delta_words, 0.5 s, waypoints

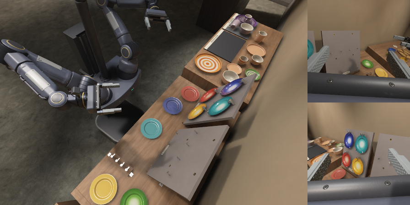R -121 554 346, 98 7 17, 17 8 -98, 110. L 62 488 756, 21 10 -97, -96 -18 -22, 110. Base. Camera 1147, 6 86 51, 100 -6 0

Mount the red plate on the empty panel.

R right 0 tipaway 0 L right 0 tipaway 0 B573549470
